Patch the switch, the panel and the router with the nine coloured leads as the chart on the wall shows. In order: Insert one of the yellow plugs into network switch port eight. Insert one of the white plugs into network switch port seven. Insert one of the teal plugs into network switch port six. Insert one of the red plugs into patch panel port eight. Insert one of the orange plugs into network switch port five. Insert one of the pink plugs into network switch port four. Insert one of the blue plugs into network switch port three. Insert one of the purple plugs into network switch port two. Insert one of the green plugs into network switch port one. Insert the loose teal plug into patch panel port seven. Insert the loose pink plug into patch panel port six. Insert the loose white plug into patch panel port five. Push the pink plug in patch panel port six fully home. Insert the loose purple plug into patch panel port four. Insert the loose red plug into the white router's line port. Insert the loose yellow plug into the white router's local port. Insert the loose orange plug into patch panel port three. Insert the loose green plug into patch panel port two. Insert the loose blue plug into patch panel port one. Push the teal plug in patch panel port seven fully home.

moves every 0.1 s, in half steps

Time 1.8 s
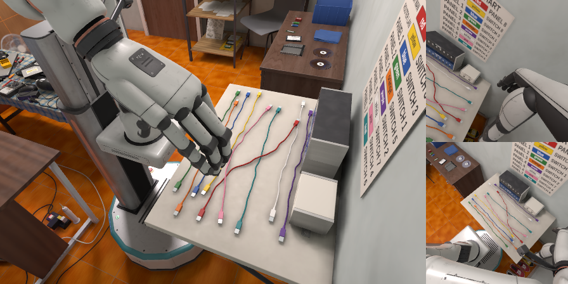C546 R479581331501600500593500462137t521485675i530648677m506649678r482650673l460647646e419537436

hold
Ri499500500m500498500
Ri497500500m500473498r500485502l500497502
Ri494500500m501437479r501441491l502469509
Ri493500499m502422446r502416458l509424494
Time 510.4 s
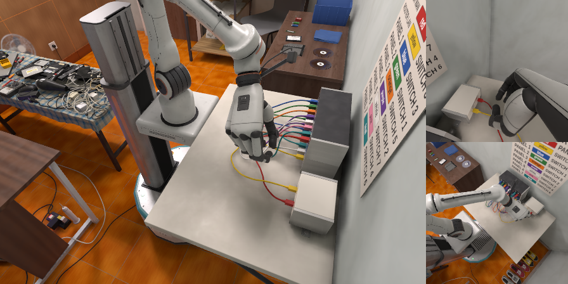C546 R532632366543589485456506411004t524548654i525585657m509562606r486557594l470556585e442548475

R563516577
R558514581
R555516580
R555518578
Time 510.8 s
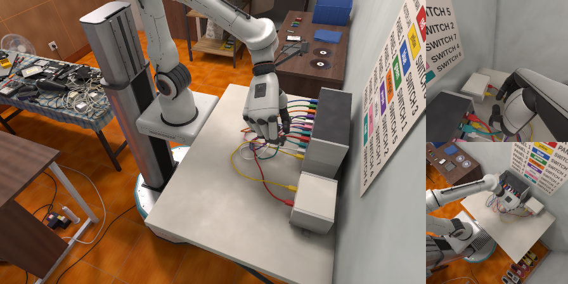C546 R545635383543589485456506410004t524548654i525585657m509561606r486557594l470556585e441548472

R550520569
R543520557
R531520538
R522518523
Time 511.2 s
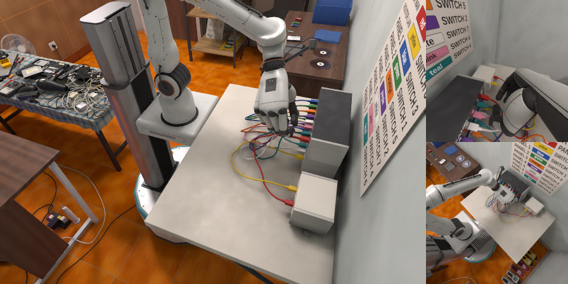C546 R553640394543589485456506410004t524548654i525585657m509561606r486557594l470556585e445548469

R511512510
hold
hold
hold
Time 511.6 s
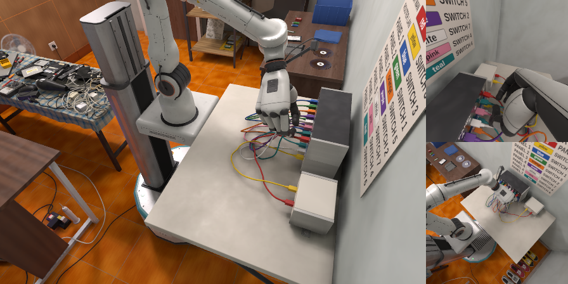C546 R554641395544589486457507410004t524548654i525585657m509561606r486557594l470556585e446548468

hold
hold
R497498499
hold
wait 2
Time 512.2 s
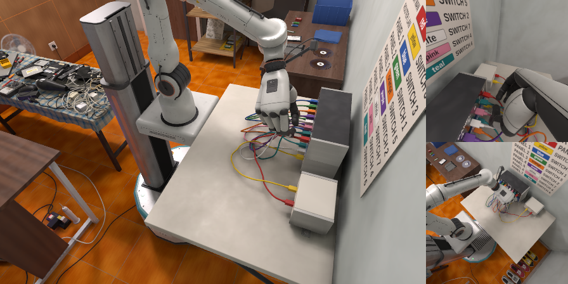C546 R554641394544589486457507410004t524548654i525585657m509561606r486557594l470556585e446548469

R504508498501500502500
R508516498503500505500
R507516497
R505512497501500502500
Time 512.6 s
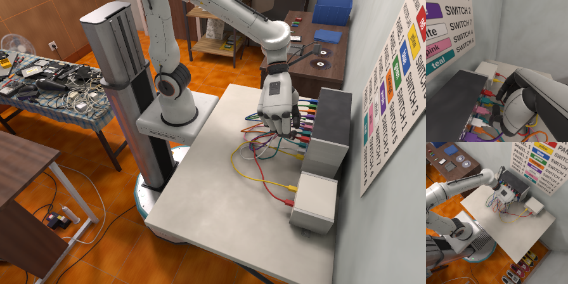C546 R555643394542590487456507410004t524548654i525585657m509561606r486557594l470556585e449548467

R502508499
R502504499
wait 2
R500500500t500503500i500498500
Rt500505500i500496500
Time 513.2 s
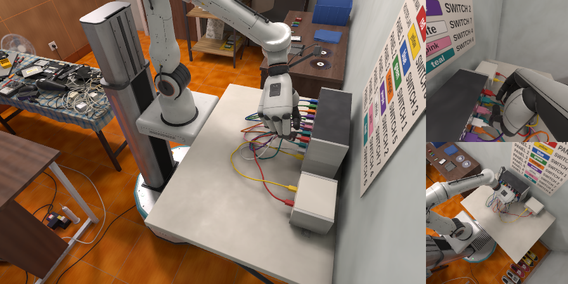C546 R556644394541590487456507410003t524549654i525584656m509561606r486557594l470556585e450548467

R500500500
Rt500504500i500495500
R504498500t500503500i501495500
R511498499t500503500i501495500
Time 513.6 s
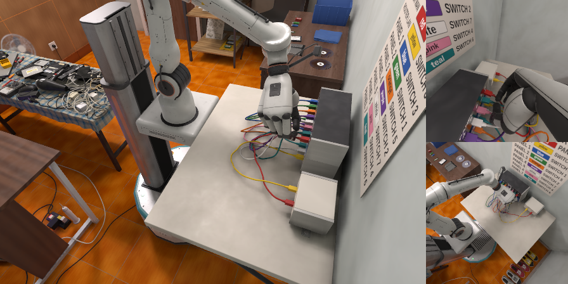C546 R556644394541590487456507410000t524554654i526581657m509561606r486557594l470556585e450548467

R514500498t500503500i501494500
R514500496t500503500i500495500
R512498497t500503500i500498500
R514500496500500500500t500502499i500497499
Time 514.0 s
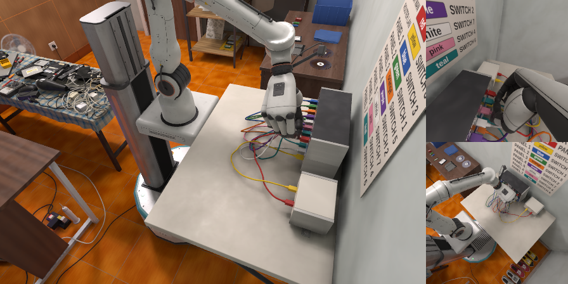C546 R558644394541590487456507410000t524556655i526577657m509561605r486557594l470556585e452548466

R514502493t501504498i501495497m500500497r500500498l500500498
R516502492t501505498i501494497m500500496r500500496l500500496
Rt502506498i502493497m500500495r500500496
Rt502506497m500500496r500500496l501501497
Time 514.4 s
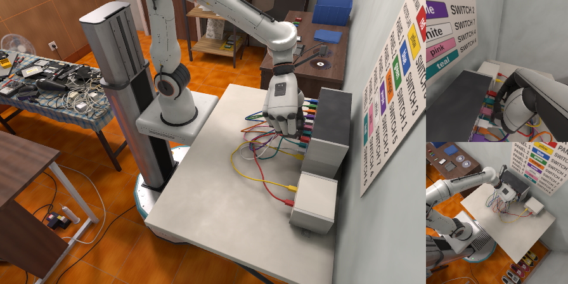C546 R559644393541590487456507411000t523556655i526577657m509562602r486557590l469556581e454548466

Rt502507497i502492496m500500496r500501497l501501497
hold
Rt501506498i501493497r500501498
R512500497t500502499i500498499m500500501r500500501l500500501
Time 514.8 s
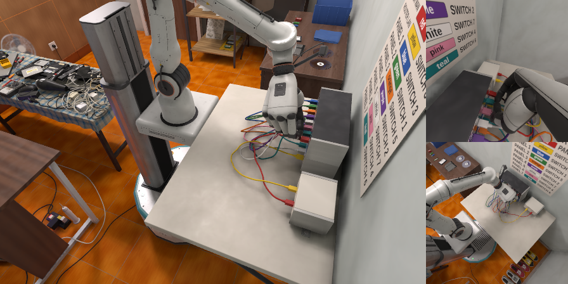C546 R559644393541590487455507411000t524556654i527577657m509562598r486558587l470557578e454548466

R505498497t500499500i500501500m500500502
R500496500t500498500r500499502
R496492500t500497500i500502500
R490488498t500497500i500503500
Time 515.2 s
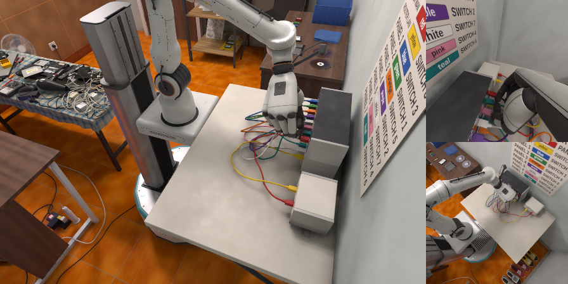C546 R559642393541590487456507410000t523554654i526579657m509562600r486557589l470557580e452548466

R483486497504500498500t500494500i499507500m500500501l500499501
R480488490507500497500t501495500m500500503r500500503l500500502
R478492482507500497500i499504500l501499503
R481502478507500497500m499500503r500500503l500500502
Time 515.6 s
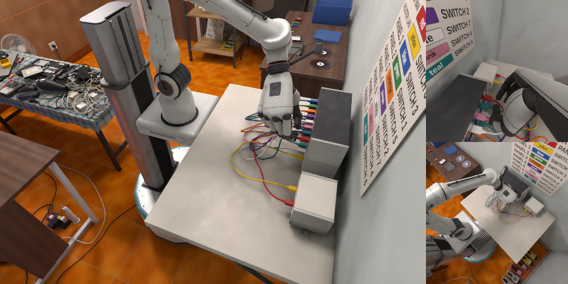C546 R555641391543590491457512411003t524549654i526585657m509562602r486557592l470556582e449548468

R486506480507500497500m499500503r499500502l500500502
R492504488505500497500l500500502
Rr500500501
Rr500500501
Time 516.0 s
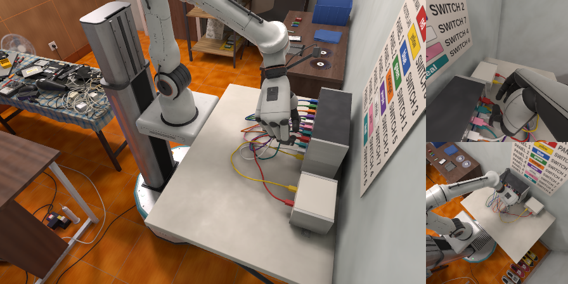C546 R553642389545589494457516411004t524549654i525586657m509561605r486557593l469556584e448548468

hold
R497496499t500497500i499502499
R487480491496502500500t500491500i499508499
R472464478491502500500t499486502i498513499
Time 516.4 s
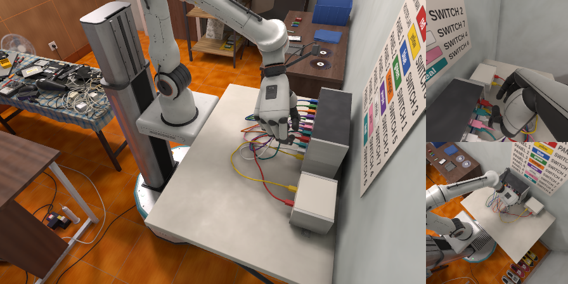C546 R552639387545589492456514411012t524543654i525590656m509561605r486557594l469556584e447548468

R456458459489500501500t499488502
R448460441492500502500t499493501i499506500
R442466428492500502500t500498498
R437472422492502502500t500500498
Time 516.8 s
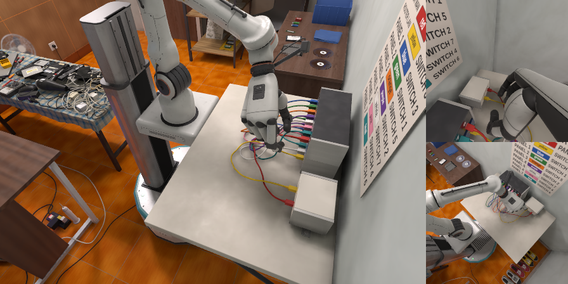C546 R540631373544589487457508410025t523534655i524599656m509561605r486557594l469556584e442548473

R430474422495504503500t500500499
R426474427495506503500
R419474436492512502500
R414474448491516500500
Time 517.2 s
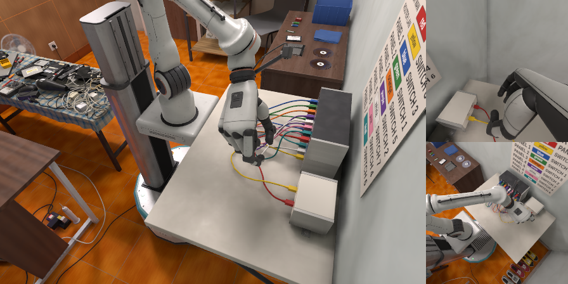C546 R523625358543588481452505412025t523534655i524599656m509561605r486557594l469556584e441549476

R407474458493518499500
R404474466493522499500
R407476475493524499500
R415480483494522501500
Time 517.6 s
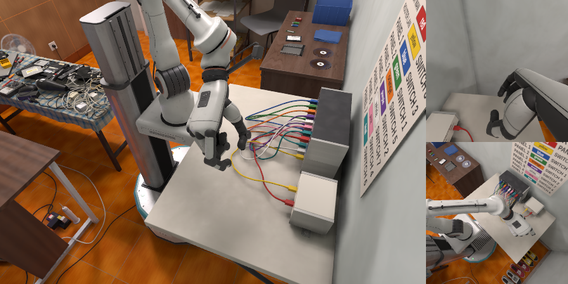C546 R505620351542587472441503419025t523534655i524599656m509561605r486557594l469556584e439550483

R430482489494518501500
R448488493496514500500
R472494498496510502500
hold
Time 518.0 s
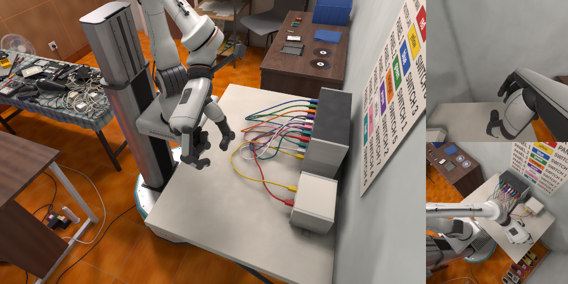C546 R494617349539585465433500426025t523534655i524599656m509561605r486557594l469556584e438551488

hold
hold
R500500500
hold
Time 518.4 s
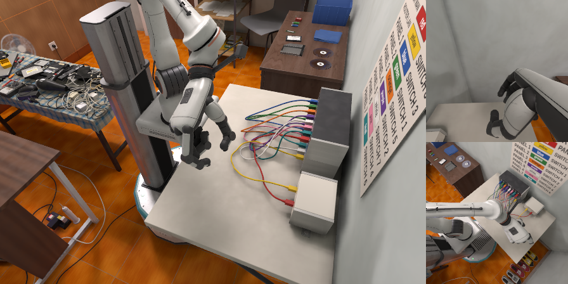C546 R494617349538585465433499426025t523534655i524599656m509561605r486557594l469556584e438551487

hold
hold
hold
hold
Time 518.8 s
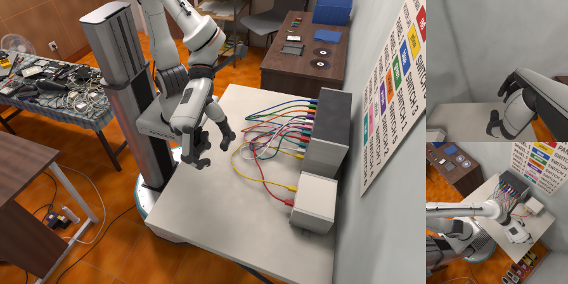C546 R494617349538586465433499426025t523534655i524599656m509561605r486557594l469556584e438551487

hold
hold
hold
hold
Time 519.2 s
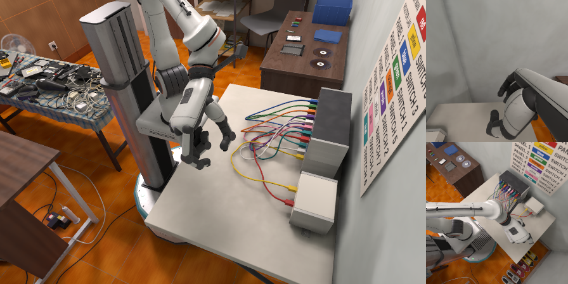C546 R494617349538586465433499426025t523534655i524599656m509561605r486557594l469556584e438551487

done
